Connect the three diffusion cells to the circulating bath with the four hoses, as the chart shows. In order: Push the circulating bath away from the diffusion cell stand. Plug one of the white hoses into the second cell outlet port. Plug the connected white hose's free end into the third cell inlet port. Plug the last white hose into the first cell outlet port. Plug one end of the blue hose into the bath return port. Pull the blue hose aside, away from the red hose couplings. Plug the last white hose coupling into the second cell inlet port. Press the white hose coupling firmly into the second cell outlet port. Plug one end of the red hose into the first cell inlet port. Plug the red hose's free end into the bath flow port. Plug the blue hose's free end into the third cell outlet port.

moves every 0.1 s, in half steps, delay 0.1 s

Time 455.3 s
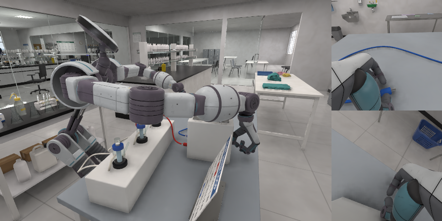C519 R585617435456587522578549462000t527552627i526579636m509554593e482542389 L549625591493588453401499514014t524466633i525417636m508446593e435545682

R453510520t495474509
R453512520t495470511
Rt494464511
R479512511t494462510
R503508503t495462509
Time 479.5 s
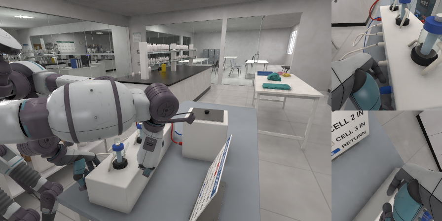C519 R486592383491569572466566433009t524537633i526579636m509554593e390534331 L431618384539588475485479403020t523470633i525414635m508446591e419547478

L498500499m500499502
R500500500 Lm500500501
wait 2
R500474500t500497500i499504499 L493478506t500504500i499496500
R501446498500498500500t500493501i499507500 L487454512t500505500
R501416496500488496500t500490501i499510500 L482430519497506503500e507440526
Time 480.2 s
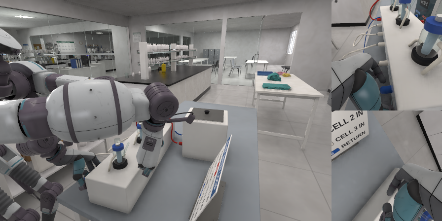C519 R486589383492569572466566433012t524535633i526581635m509554593e390531331 L430616385539588475485479403022t524471633i525412635m508446593e419545479

R501406496499478491500t500492500 L479418522494512504500e505392532
R495404485499472487500 L471412519491522505500i500499500e498354542
R486412471500466485500 L462418515488530508500
R472424450500464485500 L461424523488532508500
R464444439497464486500 L461430538488532508500e498440587
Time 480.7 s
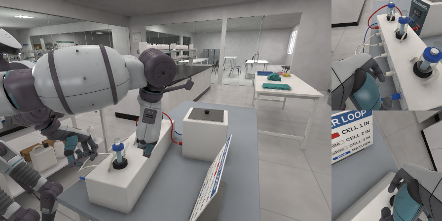C519 R484565378482571568489568427025t524526633i525590635m509554593e386520328 L421595389530587462469471409026t524474633i525409635m508446593e420520492

R459456430496464488500e451472449 L464430548487534506500e494438603
R453462428496464488500e445462448 L464430553487534506500
R449464426495464490500e439466448 L464432554488534504500
R451466427495464490500e444476452 L467432551488534502500
R456472431495466491500 L469442546490530503500
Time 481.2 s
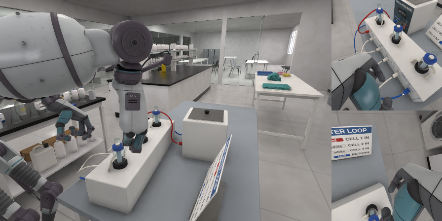C519 R471555359469576557521564426025t524526633i525590635m509554593e372513315 L411577401513583446445461426026t524474633i525409635m508446593e417509519

R462474438496470494500 L474450539491526501500
R471480454498476495500 L482462529493520502500
R480488469497484497500 L487474521496514500500
R490492483 L494486510497508501500
R498498495498498499500
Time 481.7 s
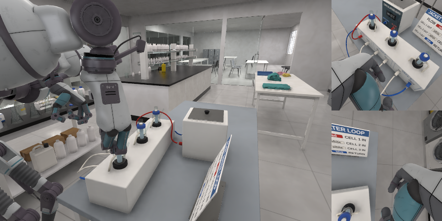C519 R463550346462580547540560431025t524526633i525590635m509554593e364512308 L405566409502579439433456440026t524474633i525409635m508446593e415508533

hold
hold
hold
hold
hold
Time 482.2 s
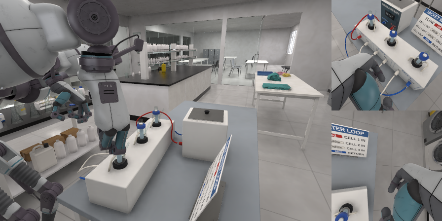C519 R463550346462580547540560430025t524526633i525590635m509554593e364512308 L405566409501579439433456441026t524474633i525409635m508446593e415508534

R500500500
hold
hold
hold
hold
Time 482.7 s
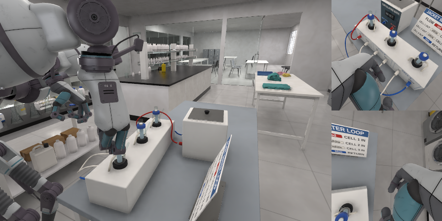C519 R463550346462580547540560430025t524526633i525590635m509554593e364512308 L405566409501579439433456441026t524474633i525409635m508446593e415508534

hold
hold
hold
hold
hold
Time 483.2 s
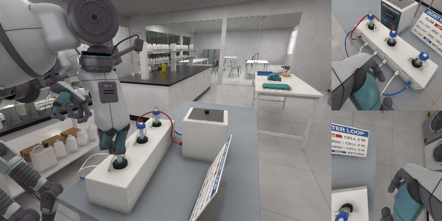C519 R463550346462580547540560430025t524526633i525590635m509554593e364512308 L405566409501579439433456441026t524474633i525409635m508446593e415508534

done
